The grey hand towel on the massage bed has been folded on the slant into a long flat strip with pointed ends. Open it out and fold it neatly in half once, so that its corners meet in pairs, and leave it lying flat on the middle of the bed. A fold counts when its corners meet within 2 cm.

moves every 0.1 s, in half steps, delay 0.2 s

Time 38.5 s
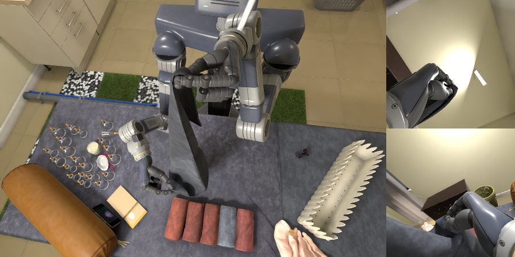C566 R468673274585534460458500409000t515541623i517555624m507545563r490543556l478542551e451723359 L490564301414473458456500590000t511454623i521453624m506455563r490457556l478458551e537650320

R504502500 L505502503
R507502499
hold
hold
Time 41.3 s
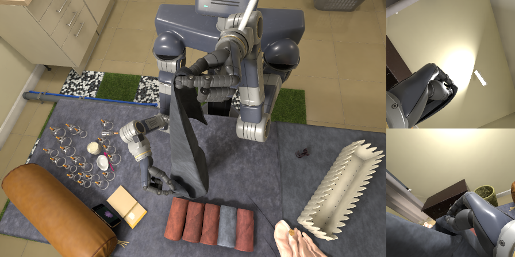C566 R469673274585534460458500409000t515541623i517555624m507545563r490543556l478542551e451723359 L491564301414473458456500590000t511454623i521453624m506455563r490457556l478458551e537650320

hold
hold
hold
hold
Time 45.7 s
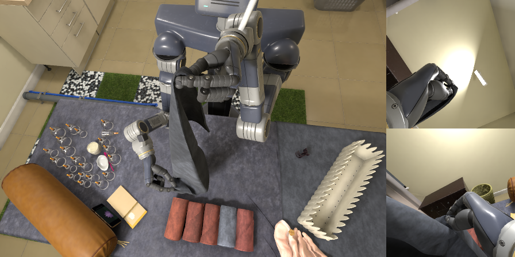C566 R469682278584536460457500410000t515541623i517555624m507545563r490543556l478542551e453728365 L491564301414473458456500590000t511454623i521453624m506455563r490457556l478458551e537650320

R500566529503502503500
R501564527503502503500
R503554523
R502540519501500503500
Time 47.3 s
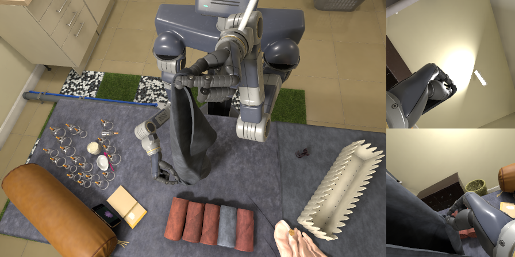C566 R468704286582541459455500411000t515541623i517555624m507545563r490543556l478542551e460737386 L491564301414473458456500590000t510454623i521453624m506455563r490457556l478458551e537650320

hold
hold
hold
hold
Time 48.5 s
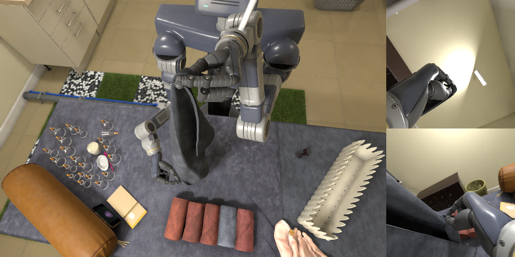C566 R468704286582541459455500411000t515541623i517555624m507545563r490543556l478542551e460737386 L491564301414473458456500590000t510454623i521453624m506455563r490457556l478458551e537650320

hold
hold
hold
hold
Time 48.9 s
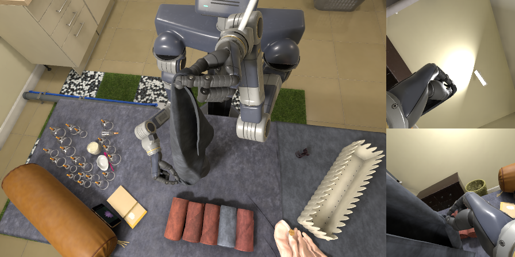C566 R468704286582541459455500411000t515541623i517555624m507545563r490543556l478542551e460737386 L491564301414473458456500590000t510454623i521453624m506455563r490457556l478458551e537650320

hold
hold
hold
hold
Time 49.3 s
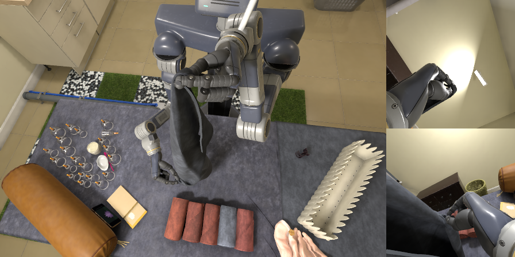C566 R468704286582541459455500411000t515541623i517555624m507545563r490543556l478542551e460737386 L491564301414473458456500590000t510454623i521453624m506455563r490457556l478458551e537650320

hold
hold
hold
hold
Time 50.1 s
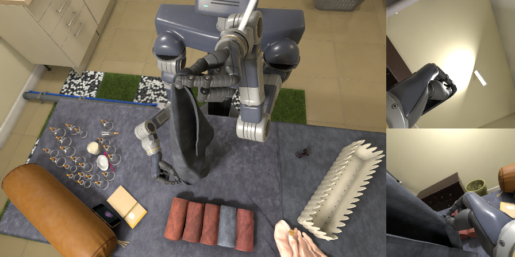C566 R468704286582541459455500411000t515541623i517555624m507545563r490543556l478542551e460737386 L491564301414473458456500590000t510454623i521453624m506455563r490457556l478458551e537650320

hold
hold
hold
hold
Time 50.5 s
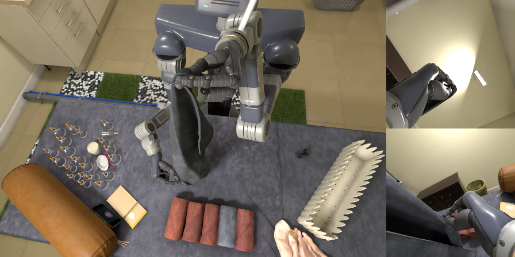C566 R468704286582541459455500411000t515541623i517555624m507545563r490543556l478542551e460737386 L491564301414473458456500590000t510454623i521453624m506455563r490457556l478458551e537650320

hold
Rt501507497i501493497m500500502r500499501l500500501
Rt500497500i499501500m500498504r500497503
Rt500489501i499508501m500499509r500498508l501498504
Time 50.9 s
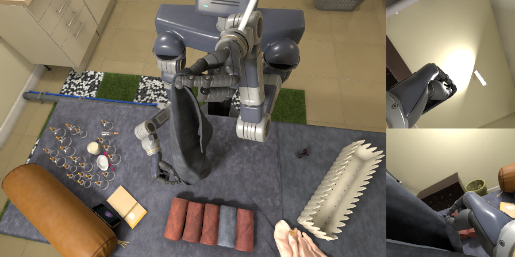C566 R468704286582541459455500411000t515541623i517555624m507545563r490543556l478542551e460737386 L491564301414473458456500590000t510454623i521453624m506455563r490457556l478458551e537650320

Rt500488501i499510501m500499506r500499505l501498507
Rt499490501r500500504
Rm500500502r500500502
Rt500499500m500500502r500500502l500500502
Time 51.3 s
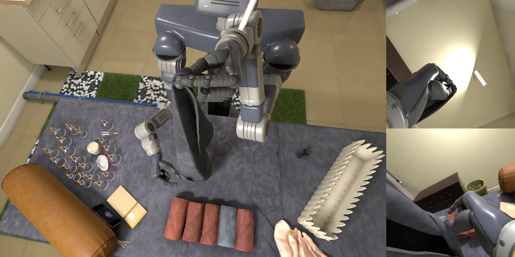C566 R468704286581541459455500411008t515531624i516563625m507543570r490541562l479539557e460737386 L491564301414473458456500590000t511454623i521453624m506455563r490457556l478458551e537650320

Rt500498500i499502500m500500502r500500502
R484502506t500490500i499510500m500500502r500500502
R463502509500502500500t500485500i500514500m500500502
R447504515i500512500
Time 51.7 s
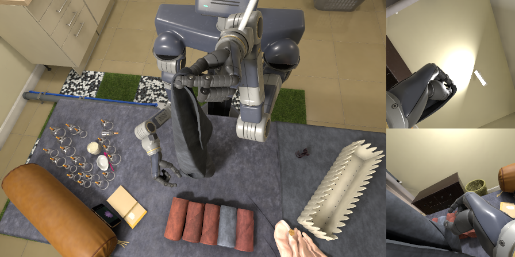C566 R468704286582541459455500411013t515527624i515567625m507543572r490541565l478539560e460737386 L491564301414473458456500590000t511454623i521453624m506455563r490457556l478458551e537650320

R439508518498504499500
R434512520
R436516524499502497500
R438522529499502497500
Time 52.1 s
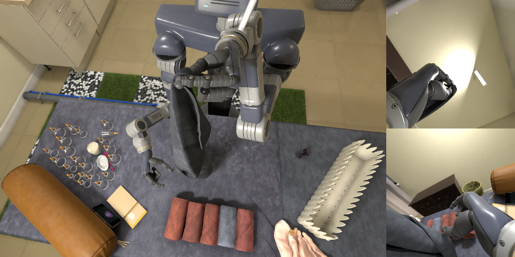C566 R456705289581540456453500412033t515514624i515580625m507543574r490541566l478539560e459737386 L491564301414473458456500590000t511454623i521453624m506455563r490457556l478458551e537650320

R439532536499504497500
R443544542
R452554546498502499500
R461564550499502497500
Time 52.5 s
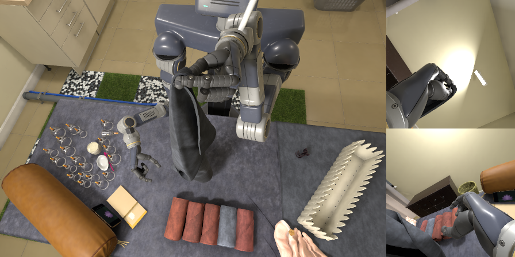C566 R440712297580538454451500413034t515513624i515580625m507543574r490541566l478539560e458737390 L491564301414473458456500590000t511454623i521453624m506455563r490457556l478458551e537650320

R469570552499502497500
R478572552499502497500
R486570549
R493564543498502499500
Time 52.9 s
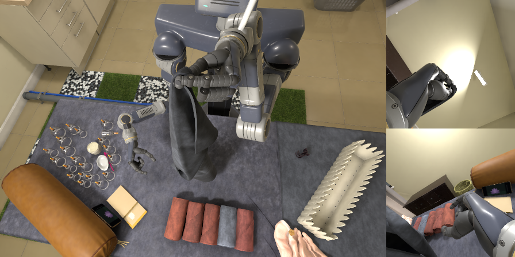C566 R433725307580536453449500414034t515513624i515580625m507543574r490541566l478539560e462738395 L491564301414473458456500590000t511454623i521453624m506455563r490457556l478458551e537650320

R498554539
R502544529
R503534523500500500500
R501520512
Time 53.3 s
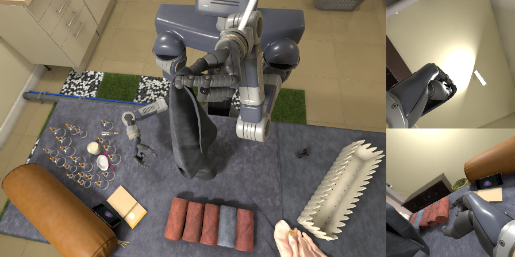C566 R431738316580535451448500414034t515513624i515580625m507543574r490541566l478539560e467739402 L491564301414473458456500590000t511454623i521453624m506455563r490457556l478458551e537650320

R502506505
R502500501
hold
hold
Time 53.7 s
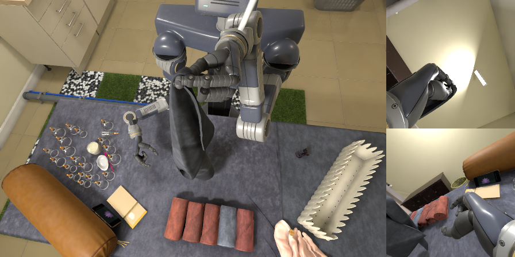C566 R431741318580534451448500414034t515513624i515580625m507543574r490541566l478539560e469739404 L491564301414473458456500590000t511454623i521453624m506455563r490457556l478458551e537650320

hold
hold
hold
hold
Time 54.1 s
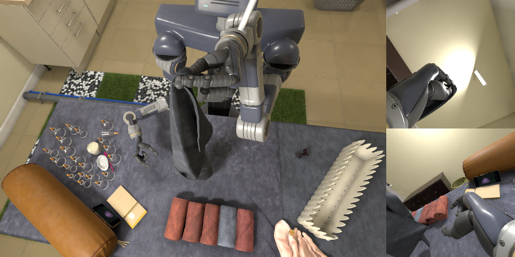C566 R431741318580535451448500414034t515513624i515580625m507543574r490541566l478539560e469739404 L491564301414473458456500590000t511454623i521453624m506455563r490457556l478458551e537650320

hold
hold
hold
hold
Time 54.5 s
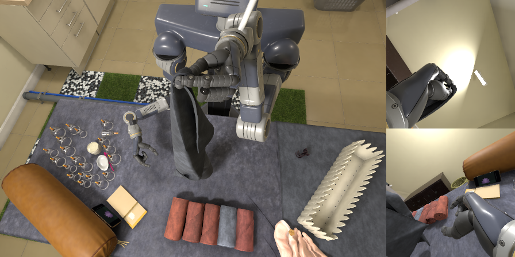C566 R431741318580535451448500414034t515513624i515580625m507543574r490541566l478539560e469739404 L491564301414473458456500590000t511454623i521453624m506455563r490457556l478458551e537650320

hold
hold
hold
hold
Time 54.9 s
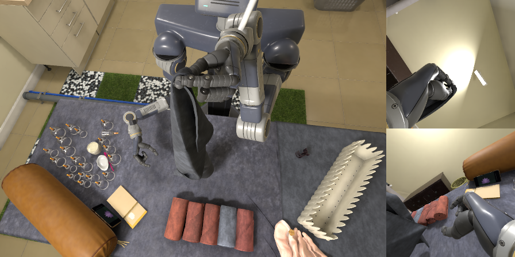C566 R431741318580535451448500414034t515513624i515580625m507543574r490541566l478539560e469739404 L491564301414473458456500590000t511454623i521453624m506455563r490457556l478458551e537650320

hold
hold
hold
hold
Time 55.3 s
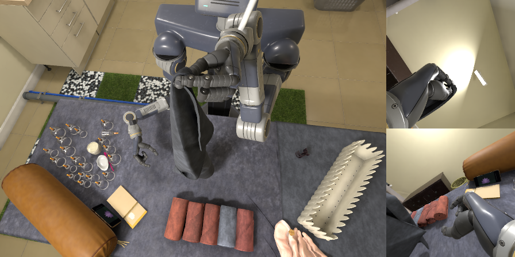C566 R431741318580535451448500414034t515513624i515580625m507543574r490541566l478539560e469739404 L491564301414473458456500590000t511454623i521453624m506455563r490457556l478458551e537650320

hold
hold
hold
hold
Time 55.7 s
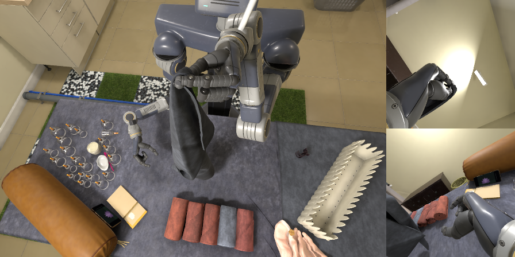C566 R431741318580535451448500414034t515513624i515580625m507543574r490541566l478539560e469739404 L491564301414473458456500590000t511454623i521453624m506455563r490457556l478458551e537650320

hold
hold
hold
hold
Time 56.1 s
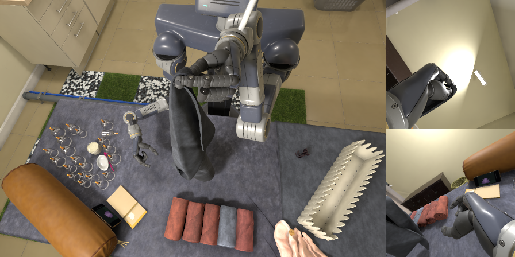C566 R431741318580535451448500414034t515513624i515580625m507543574r490541566l478539560e469739404 L491564301414473458456500590000t511454623i521453624m506455563r490457556l478458551e537650320

hold
hold
hold
hold
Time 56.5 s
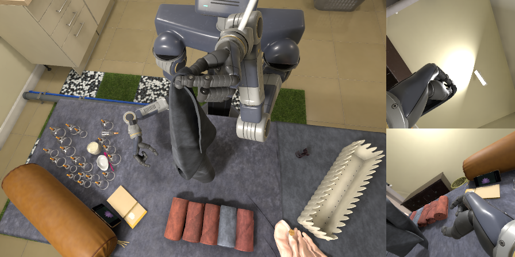C566 R431741318580535451448500414034t515513624i515580625m507543574r490541566l478539560e469739404 L491564301414473458456500590000t511454623i521453624m506455563r490457556l478458551e537650320

hold
hold
hold
hold
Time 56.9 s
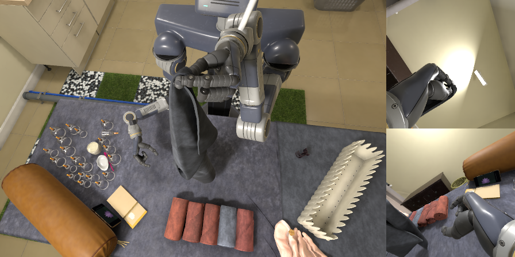C566 R431741318580535451448500414034t515513624i515580625m507543574r490541566l478539560e469739404 L491564301414473458456500590000t511454623i521453624m506455563r490457556l478458551e537650320

hold
hold
hold
hold
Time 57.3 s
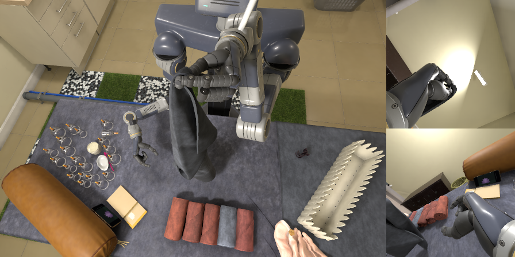C566 R431741318580535451448500414034t515513624i515580625m507543574r490541566l478539560e469739404 L491564301414473458456500590000t511454623i521453624m506455563r490457556l478458551e537650320

hold
hold
hold
hold
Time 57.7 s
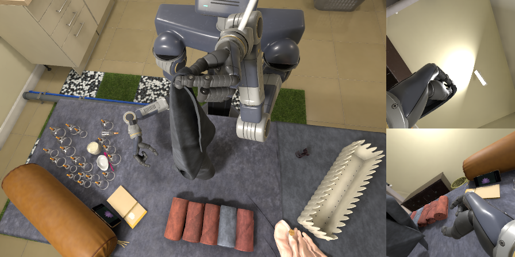C566 R431741318580535451448500414034t515513624i515580625m507543574r490541566l478539560e469739404 L491564301414473458456500590000t511454623i521453624m506455563r490457556l478458551e537650320

hold
hold
hold
hold
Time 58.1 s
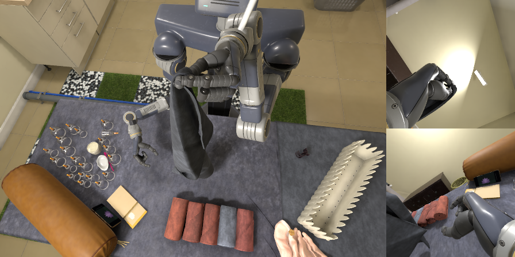C566 R431741318580535451448500414034t515513624i515580625m507543574r490541566l478539560e469739404 L491564301414473458456500590000t511454623i521453624m506455563r490457556l478458551e537650320

hold
hold
hold
hold
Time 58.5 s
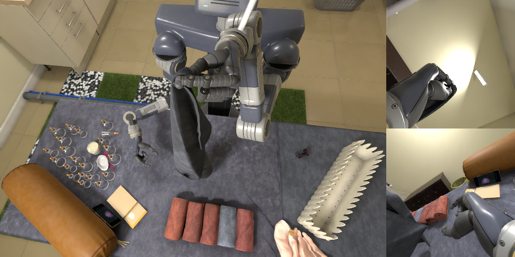C566 R431741318580535451448500414034t515513624i515580625m507543574r490541566l478539560e469739404 L491564301414473458456500590000t511454623i521453624m506455563r490457556l478458551e537650320

hold
hold
hold
hold
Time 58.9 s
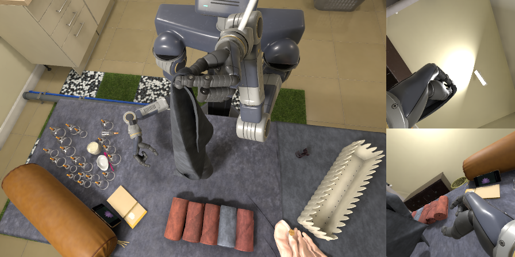C566 R431741318580535451448500414034t515513624i515580625m507543574r490541566l478539560e469739404 L491564301414473458456500590000t511454623i521453624m506455563r490457556l478458551e537650320

hold
hold
hold
hold
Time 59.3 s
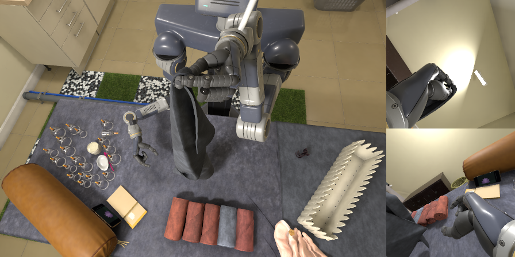C566 R431741318580535451448500414034t515513624i515580625m507543574r490541566l478539560e469739404 L491564301414473458456500590000t511454623i521453624m506455563r490457556l478458551e537650320

hold
hold
hold
hold
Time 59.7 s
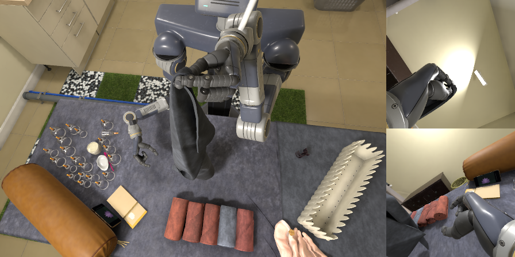C566 R431741318580535451448500414034t515513624i515580625m507543574r490541566l478539560e469739404 L491564301414473458456500590000t511454623i521453624m506455563r490457556l478458551e537650320

hold
hold
hold
hold
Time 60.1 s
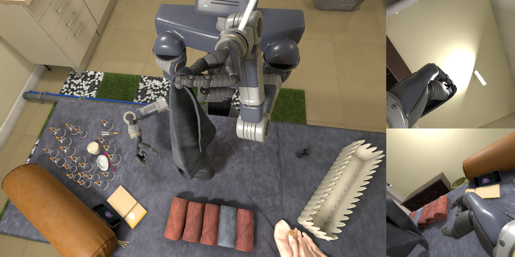C566 R431741318580535451448500414034t515513624i515580625m507543574r490541566l478539560e469739404 L491564301414473458456500590000t511454623i521453624m506455563r490457556l478458551e537650320

hold
hold
hold
hold
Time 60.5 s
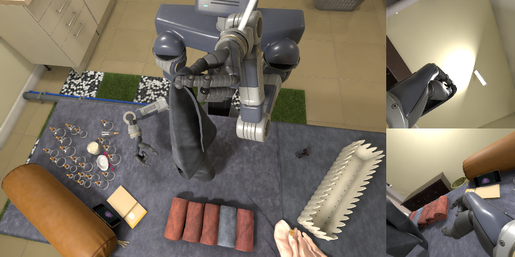C566 R431741318580535451448500414034t515513624i515580625m507543574r490541566l478539560e469739404 L491564301414473458456500590000t511454623i521453624m506455563r490457556l478458551e537650320

hold
hold
hold
hold
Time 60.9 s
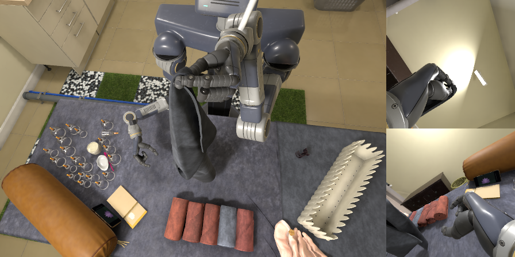C566 R431741318580535451448500414034t515513624i515580625m507543574r490541566l478539560e469739404 L491564301414473458456500590000t511454623i521453624m506455563r490457556l478458551e537650320

hold
hold
hold
hold
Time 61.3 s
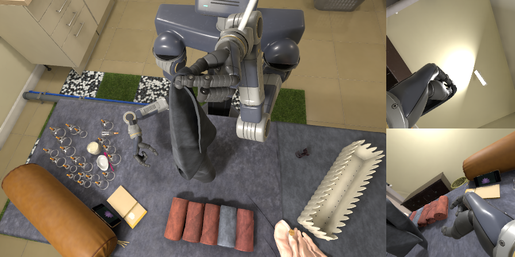C566 R431741318580535451448500414034t515513624i515580625m507543574r490541566l478539560e469739404 L491564301414473458456500590000t511454623i521453624m506455563r490457556l478458551e537650320

hold
hold
hold
hold
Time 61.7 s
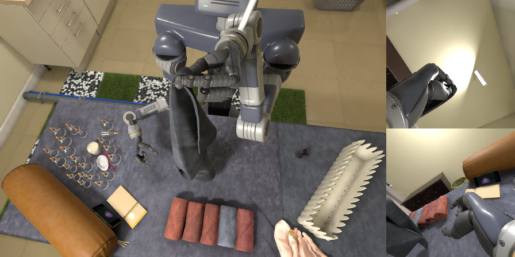C566 R431741318580535451448500414034t515513624i515580625m507543574r490541566l478539560e469739404 L491564301414473458456500590000t511454623i521453624m506455563r490457556l478458551e537650320

hold
hold
hold
hold
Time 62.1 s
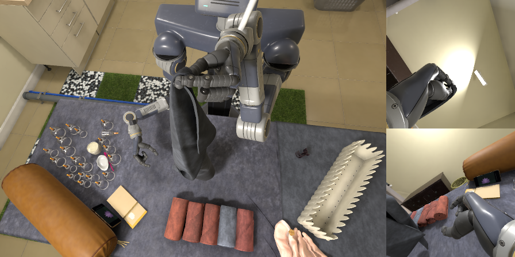C566 R431741318580535451448500414034t515513624i515580625m507543574r490541566l478539560e469739404 L491564301414473458456500590000t511454623i521453624m506455563r490457556l478458551e537650320

hold
hold
hold
hold
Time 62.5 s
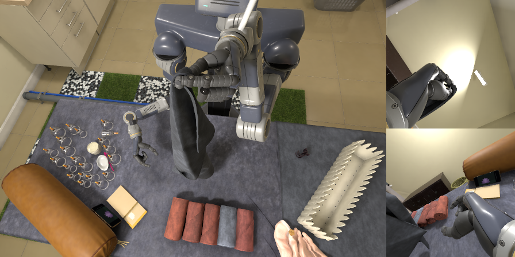C566 R431741318580535451448500414034t515513624i515580625m507543574r490541566l478539560e469739404 L491564301414473458456500590000t511454623i521453624m506455563r490457556l478458551e537650320

hold
hold
hold
hold
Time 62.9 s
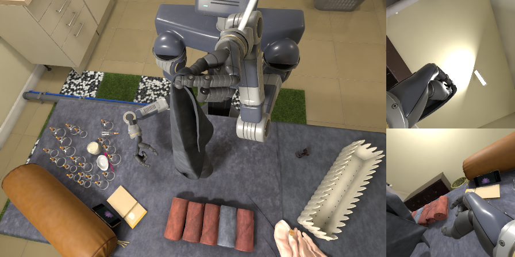C566 R431741318580535451448500414034t515513624i515580625m507543574r490541566l478539560e469739404 L491564301414473458456500590000t511454623i521453624m506455563r490457556l478458551e537650320

hold
hold
hold
hold
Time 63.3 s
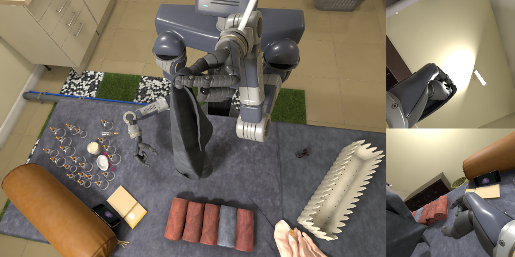C566 R431741318580535451448500414034t515513624i515580625m507543574r490541566l478539560e469739404 L491564301414473458456500590000t511454623i521453624m506455563r490457556l478458551e537650320

R504508500498494495500t500498500i500502500
R508512497496488489500t500490500i500511500
R512516497494484489500t500490500
R516520494493482486500t500492500
R523522493494480484500
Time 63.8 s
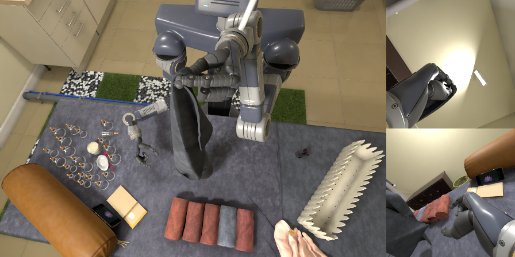C566 R432742317584531455452501412038t515510624i515583626m507543574r490541566l478539560e467739402 L491564301414473458456500590000t511454623i521453624m506455563r490457556l478458551e537650320

R531522490494478484500
R545524488492478483500
R555524486494480484500
R561516486496486489500
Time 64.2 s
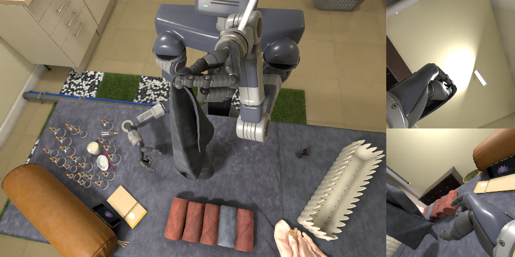C566 R437746316592518467466501406050t515502624i515591625m507543574r490541566l478539560e464739398 L491564301414473458456500590000t511454623i521453624m506455563r490457556l478458551e537650320

R566510486496492494500
R562506489
R554502492
R545500492
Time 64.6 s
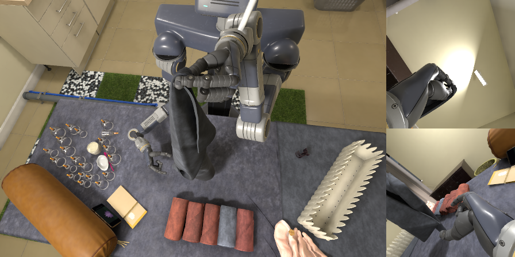C566 R450749313597509477477500403050t515502624i515591625m507543574r490541566l478539560e465739399 L491564301414473458456500590000t511454623i521453624m506455563r490457556l478458551e537650320

R538500493500500500500
R521502497
hold
hold
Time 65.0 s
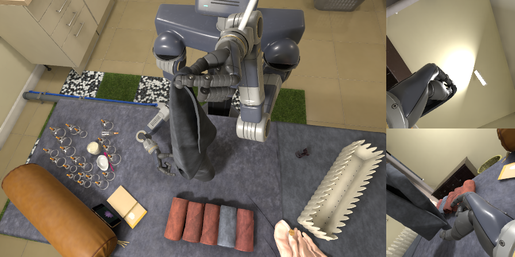C566 R461749311597508477477500403050t515502624i515591625m507543574r490541566l478539560e468739405 L491564301414473458456500590000t511454623i521453624m506455563r490457556l478458551e537650320

hold
hold
hold
hold
